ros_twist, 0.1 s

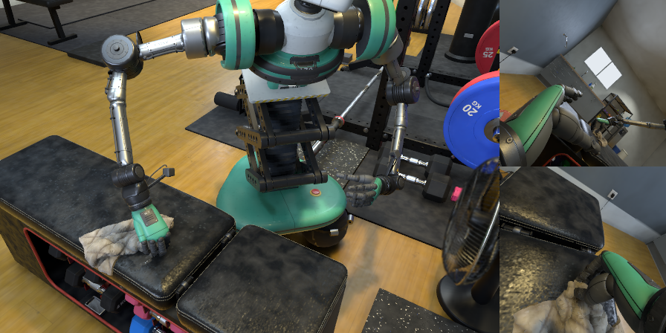R 436 -469 476, -10 2 -99, 92 38 -9, 8, tips 15 29 125, 21 50 126, 4 52 126, -13 48 122, -28 49 110. L 388 77 568, -21 -96 17, -95 16 -29, 96, tips 15 12 123, 21 -106 124, 4 -106 125, -13 -107 122, -28 -104 102. Camera 1169 -402 1268, -78 19 -59, 23 97 1

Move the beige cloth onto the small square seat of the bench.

right_twist: {linear: {x: 0.001, y: 0.001, z: -0.003}, angular: {x: 0.00, y: 0.00, z: 0.00}}
right_gripper: {position: 0.000}
right_thumb: {thumb_x: 0.014, thumb_y: 0.091, thumb_z: -0.026}
right_index: {index_x: -0.003, index_y: -0.040, index_z: -0.020}
right_middle: {middle_x: 0.004, middle_y: -0.008, middle_z: -0.012}
right_ring: {ring_x: 0.000, ring_y: 0.000, ring_z: 0.000}
right_little: {little_x: 0.000, little_y: 0.000, little_z: 0.000}
left_twist: {linear: {x: 0.000, y: 0.000, z: 0.000}, angular: {x: 0.00, y: 0.00, z: 0.00}}
left_gripper: {position: 0.096}
left_thumb: {thumb_x: 0.000, thumb_y: 0.000, thumb_z: 0.000}
left_index: {index_x: 0.000, index_y: 0.000, index_z: 0.000}
left_middle: {middle_x: 0.000, middle_y: 0.000, middle_z: 0.000}
left_ring: {ring_x: 0.000, ring_y: 0.000, ring_z: 0.000}
left_little: {little_x: 0.000, little_y: 0.000, little_z: 0.000}
